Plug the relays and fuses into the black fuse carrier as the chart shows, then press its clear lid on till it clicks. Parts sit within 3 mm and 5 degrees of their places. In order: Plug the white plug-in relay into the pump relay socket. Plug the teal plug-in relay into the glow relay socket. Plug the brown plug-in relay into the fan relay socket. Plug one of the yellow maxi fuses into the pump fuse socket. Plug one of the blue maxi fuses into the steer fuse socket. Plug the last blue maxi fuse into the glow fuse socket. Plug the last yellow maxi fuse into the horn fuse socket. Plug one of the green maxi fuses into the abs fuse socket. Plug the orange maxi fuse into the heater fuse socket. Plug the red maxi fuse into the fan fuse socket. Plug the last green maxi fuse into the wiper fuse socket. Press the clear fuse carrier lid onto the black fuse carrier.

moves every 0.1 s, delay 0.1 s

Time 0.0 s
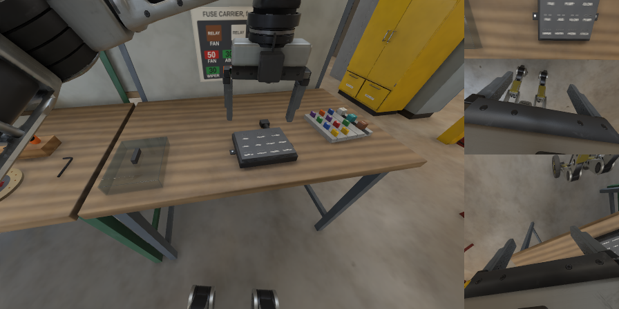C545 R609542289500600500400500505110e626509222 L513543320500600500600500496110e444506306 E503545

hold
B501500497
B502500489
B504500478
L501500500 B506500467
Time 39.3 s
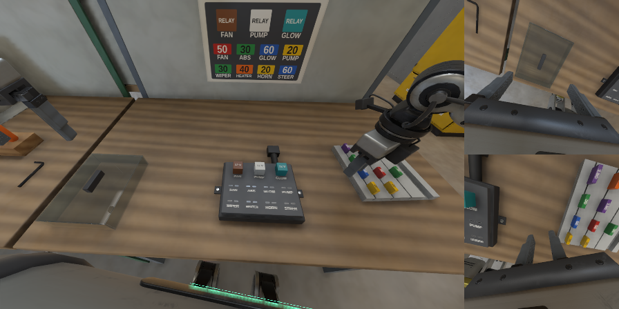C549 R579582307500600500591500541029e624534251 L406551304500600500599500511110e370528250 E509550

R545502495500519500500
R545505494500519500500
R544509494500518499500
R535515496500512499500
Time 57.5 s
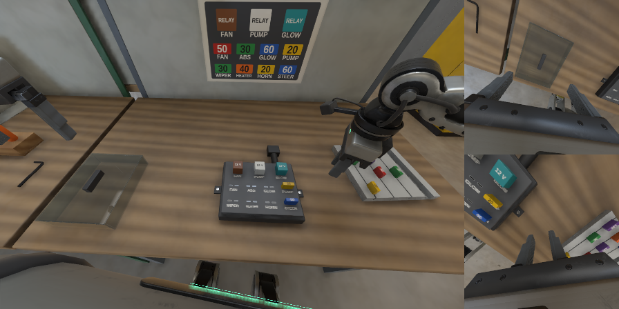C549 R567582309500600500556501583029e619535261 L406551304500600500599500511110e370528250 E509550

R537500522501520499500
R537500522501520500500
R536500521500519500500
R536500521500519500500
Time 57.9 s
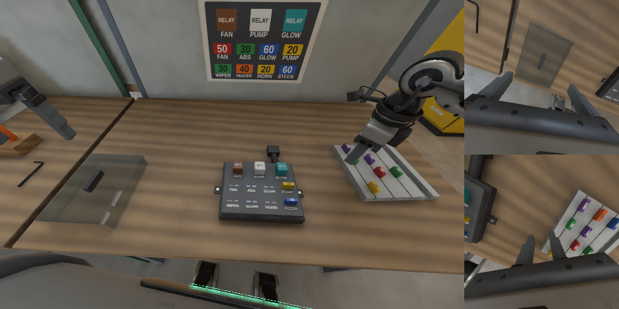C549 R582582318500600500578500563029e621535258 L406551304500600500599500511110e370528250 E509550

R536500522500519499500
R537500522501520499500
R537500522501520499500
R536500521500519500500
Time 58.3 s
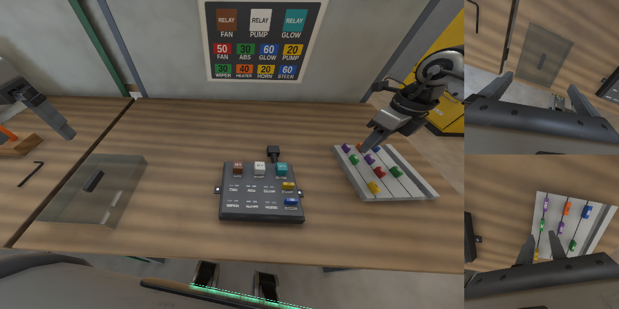C549 R598582327500600500593500538029e621535259 L406551304500600500599500511110e370528250 E509550

R536502521500519500500
R536505522501519499500
R535508522501518499500
R528514517500512500500
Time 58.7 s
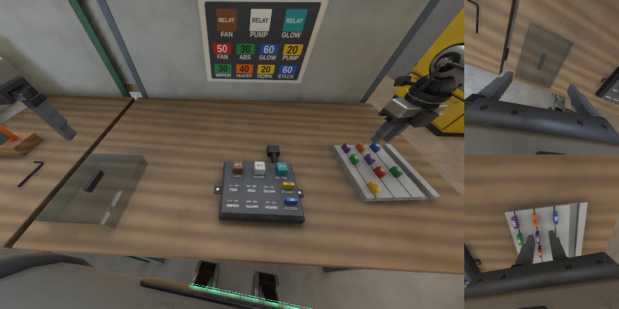C549 R614583336500600500599500510029e618535264 L406551304500600500599500511110e370528250 E509550

R520518512
R510514506
R503505502501500499500
hold
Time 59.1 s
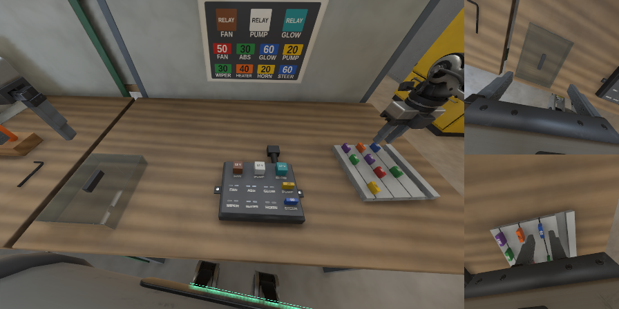C549 R621589341499600499600501503029e614536269 L406551304500600500599500511110e370528250 E509550

hold
R499512500
R499522500
R500522500
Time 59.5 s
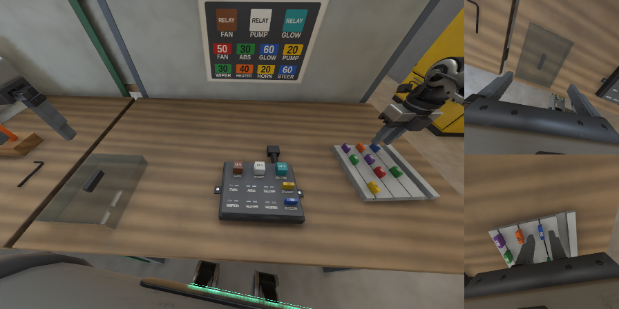C549 R621592341500600500600500503029e614537269 L406551304500600500599500511110e371528250 E509550

R500515500
R500508500
hold
hold
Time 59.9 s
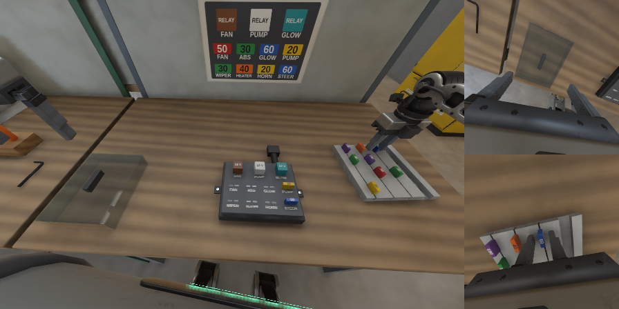C549 R621597341500600500600500503029e614540269 L406551304500600500599500511110e370528250 E509550

R500499500500500500471
hold
hold
hold
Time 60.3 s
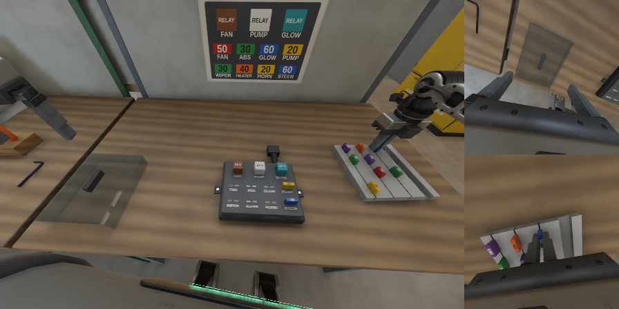C549 R621597341500600500600500503008e614539269 L406551304500600500599500511110e370528250 E509550

R500498500
R499485500
R497471499500499500500
R486462494500495500500
R474463489500490500500e509484490
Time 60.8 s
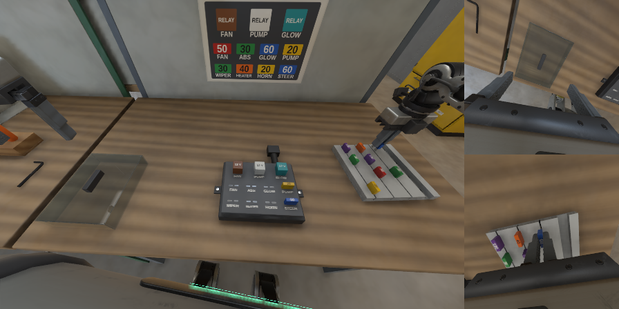C549 R620591341500600500600500503008e614537268 L406551304500600500599500511110e370528250 E509550

R465473486500486500500
R461485484499483500500
R459494484499481501500
R459497484499481501500
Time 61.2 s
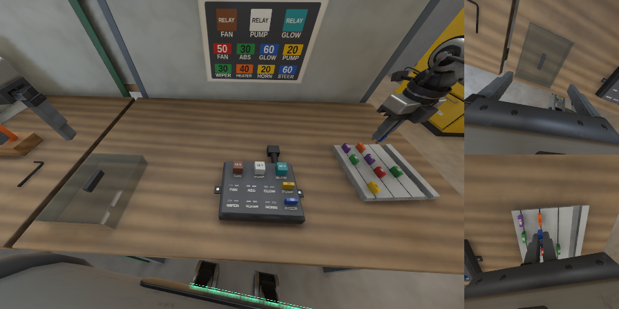C549 R607579335501600501597499522008e618533264 L406551304500600500599500511110e370528250 E509550

R459500483499481501500
R459501483500480500500
R459501484500480500500
R459500484499481501500
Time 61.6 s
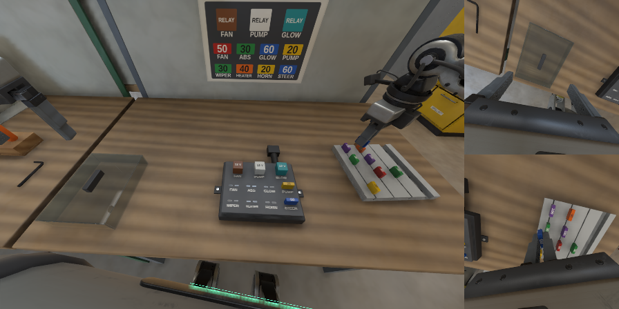C549 R589579328501600500587499549008e619533263 L406551304500600500599500511110e370528250 E509550

R459500484499481501500
R460500484500481500500
R460500484500481500500
R459500484499481500500
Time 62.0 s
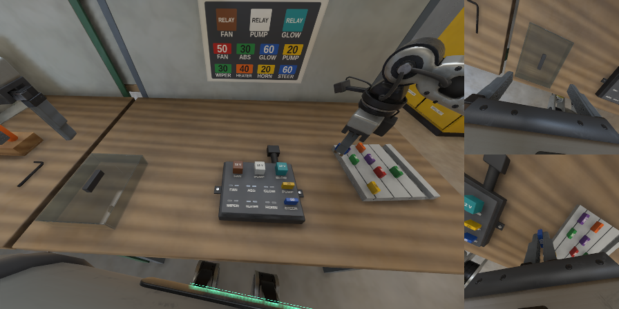C549 R572579321500600500570499572008e617534266 L406551304500600500599500511110e370528250 E509550

R459500484499481500500
R460500484500481500500
R460500484500481501500
R459500484500481501500e483500519
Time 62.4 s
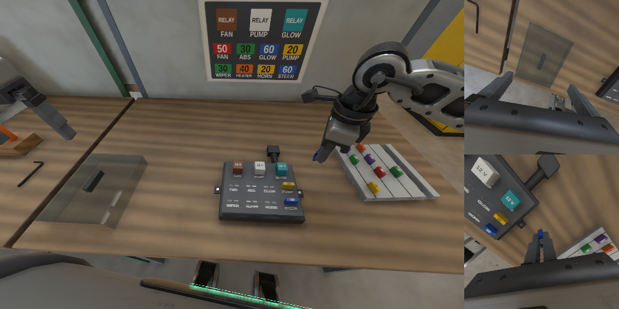C549 R555579314501600500546500589008e612535272 L406551304500600500599500511110e370528250 E509550

R459502484500481500500e480498521
R459503484500481500500
R460507484500482500500
R462512484500484501500
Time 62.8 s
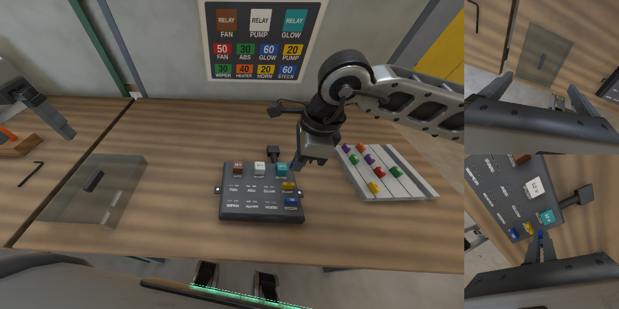C549 R537579307501600500520500598008e603535281 L406551304500600500599500511110e370528250 E509550

R471519488499490501500
R482521493
R492515497500500500500
hold
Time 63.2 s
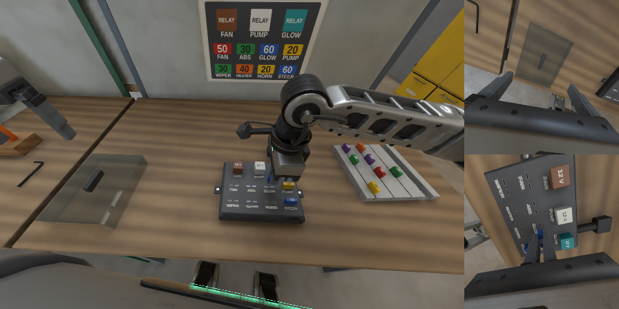C549 R524586302500600499504501600008e595539287 L406551304500600500599500511110e371528250 E509550

hold
hold
R500502500
R501505500
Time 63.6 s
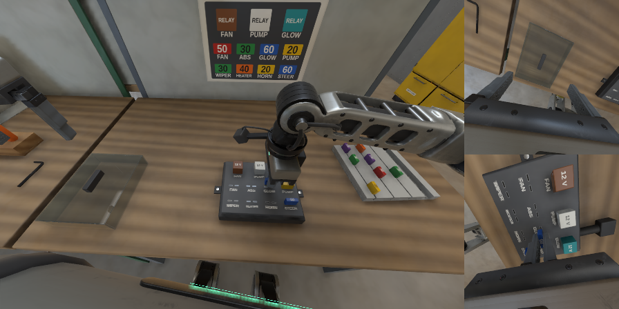C549 R524588302500600500504500600008e594540287 L406551304500600500599500511110e370528250 E509550

R501509500
R500510501
R500507500
R500504500
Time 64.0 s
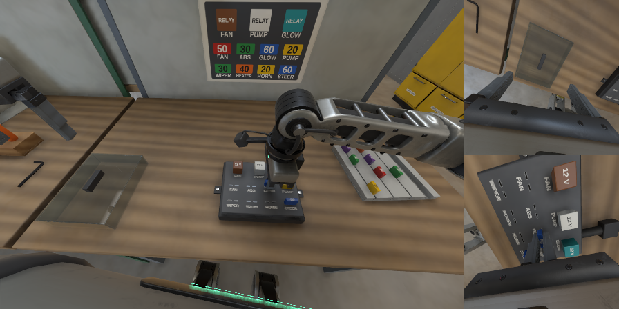C549 R524591302500600500504500600008e594542287 L406551304500600500599500511110e370528250 E509550

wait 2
R500506500
R500511500
R500513500
R500513500
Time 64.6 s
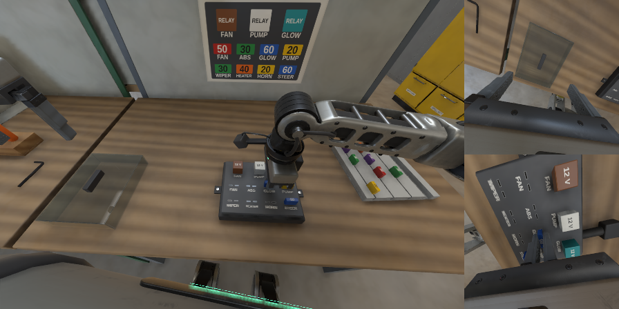C549 R524592302500600500504500600008e594542287 L406551304500600500599500511110e370528250 E509550

R500505500
R500500500
R500499500
hold
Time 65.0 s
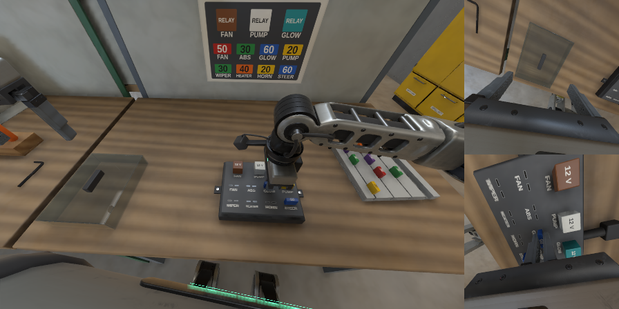C549 R524592302500600500504500600008e594543286 L406551304500600500599500511110e370528250 E509550

R500498500
hold
R500498500500500500521
hold
hold
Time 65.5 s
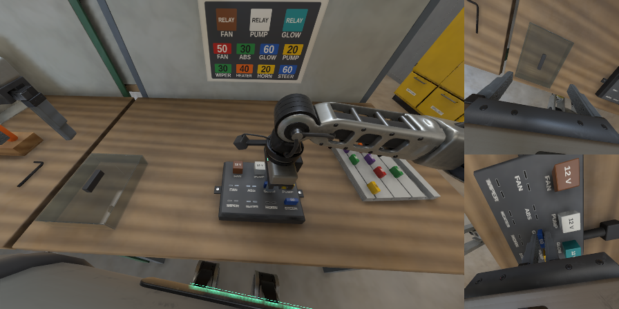C549 R524592302500600500504500600028e594542286 L406551304500600500599500511110e370528250 E509550

hold
R501498500
R506485500500502500500
R513473500500504500500
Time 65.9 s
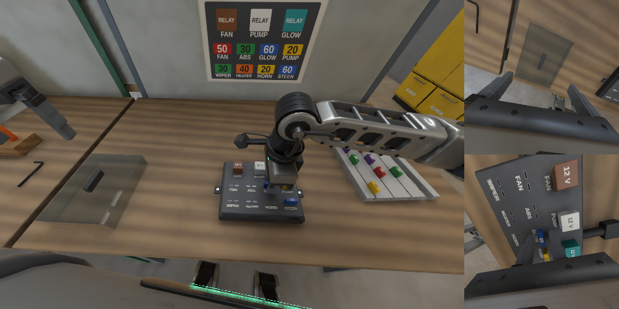C549 R524591302500600500505500600029e594542286 L406551304500600500599500511110e370528250 E509550

R522476500500510500500
R528486500500516500500
R530493500500519500500
R530496500500520500500
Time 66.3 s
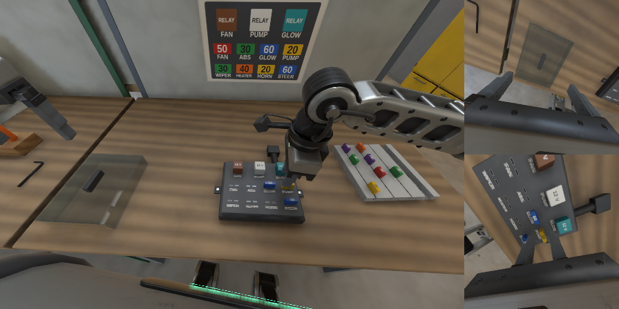C549 R534582302500600500522500598029e601538282 L406551304500600500599500511110e370528250 E509550

R530499500500520500500
R531500500500520500500
R531500500500519500500
R530500500499519500500
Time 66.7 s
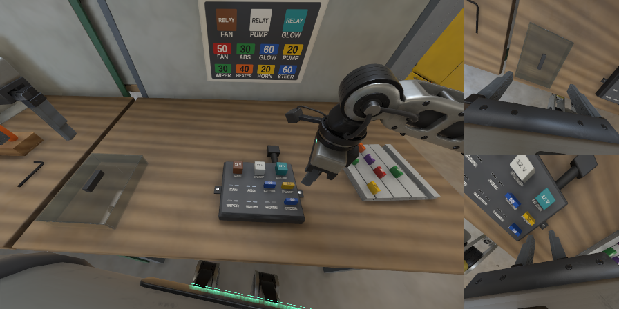C549 R547582302500600500550500587029e611537273 L406551304500600500599500511110e370528250 E509550

R530500501499520500500
R530500501500520499500
R531500500500519499500
R531500500500519500500
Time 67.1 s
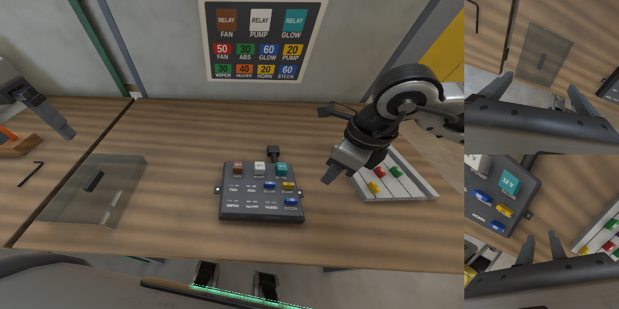C549 R560582302500600500573500569029e618536263 L406551304500600500599500511110e370528250 E509550

R530500500500519500500
R530500500500520500500
R531500500500520500500
R531501500500519499500
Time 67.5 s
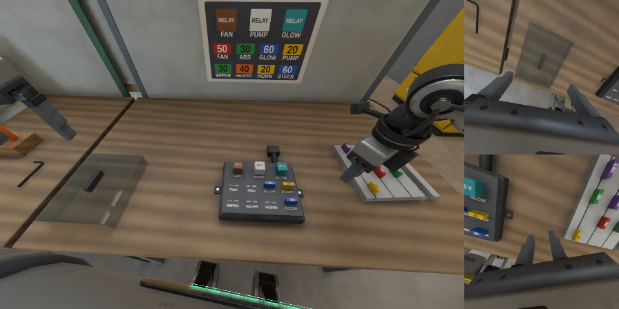C549 R573582302500600500590500545029e623535252 L406551304500600500599500511110e370528250 E509550

R530502500500519499500
R530502501500519500500
R531504501500520500500
R530508500500518500500
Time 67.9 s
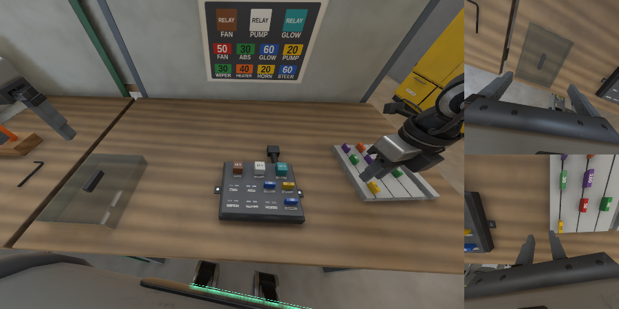C549 R587582303500600500598500517029e626534244 L406551304500600500599500511110e370528250 E509550

R525514500500512500500
R520518500
R511513500
hold
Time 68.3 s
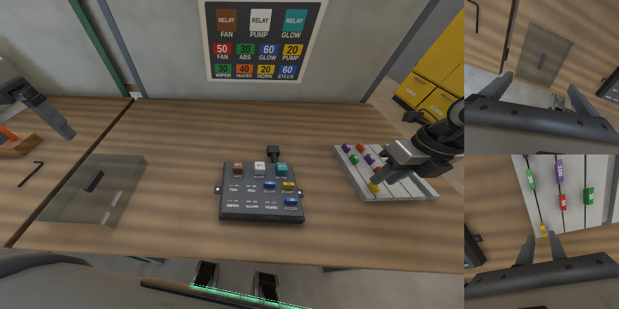C549 R596588302500600500600500503029e628534238 L406551304500600500599500511110e370528250 E509550

R500500500
hold
R500502500
R500511500
R500521500
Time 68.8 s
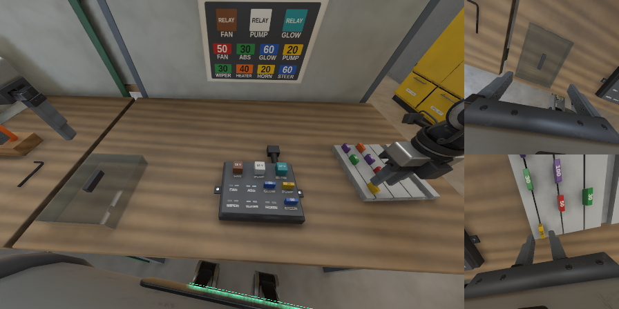C549 R597589303500600500600500503029e628534237 L406551304500600500599500511110e370528250 E509550

R500521500
R500515500
R500508500
hold
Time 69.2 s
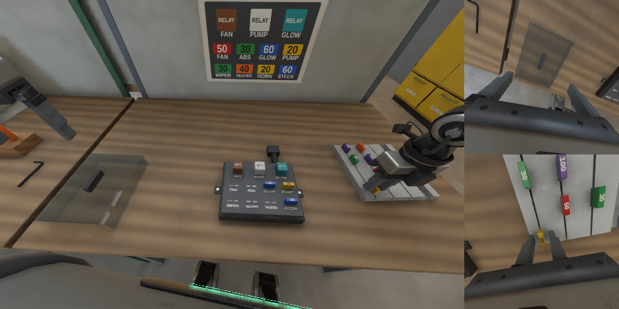C549 R597597303500600500600500503029e627536237 L406551304500600500599500511110e370528250 E509550

hold
R500499500500500500471
hold
hold
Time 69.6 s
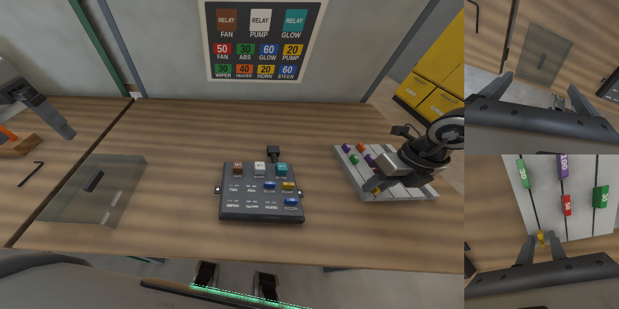C549 R597597302500600500600500503027e627536237 L406551304500600500599500511110e370528250 E509550

hold
R500498500
R500485500
R497471500500499500500e501489501
